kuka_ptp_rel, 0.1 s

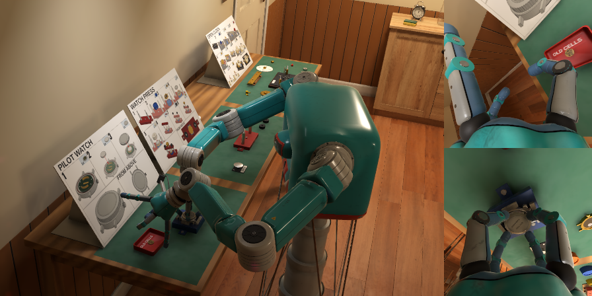R joints 71 -2 -59 63 60 -96 162, 430 85 47, 0 -1 -100, 0 -100 1, 42, tips 0 -28 122, 27 0 122, 0 27 123, -28 0 122. L joints 51 61 -52 116 -143 72 -41, 553 272 142, 70 -1 -71, -21 -96 -20, 45, tips 0 29 111, 96 0 109, 0 -29 111, -96 0 108. Torso joints 483. Base. Camera 331 1489 1108, 0 -87 -50, -100 -3 5

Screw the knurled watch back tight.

R: GRIP(59.4)
L: GRIP(44.9)
